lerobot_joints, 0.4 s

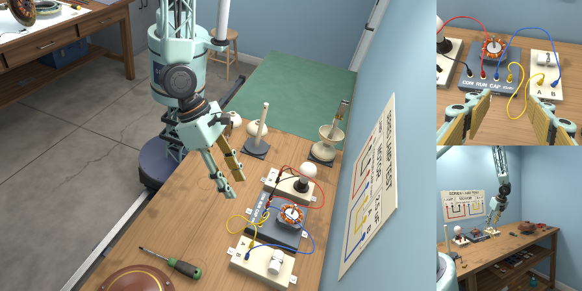R joints -30 47 108 80 30 -133, 678 568 174, 0 56 -83, 100 -1 0, 64. Torso joints 227. Base. Camera 1270 712 840, -71 -25 -66, -40 91 10
{"j1.pos": -30.3, "j2.pos": 47.4, "j3.pos": 107.6, "j4.pos": 79.8, "j5.pos": 29.6, "j6.pos": -132.7, "grip.pos": 36, "t1.pos": 227.0, "forward.pos": 0.0, "left.pos": 0.0, "turn_left.pos": 0.0}

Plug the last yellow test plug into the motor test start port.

{"j1.pos": -30.8, "j2.pos": 43.4, "j3.pos": 106.7, "j4.pos": 60.1, "j5.pos": 27.5, "j6.pos": -112.4, "grip.pos": 76, "t1.pos": 227.0, "forward.pos": 0.0, "left.pos": 0.0, "turn_left.pos": 0.0}
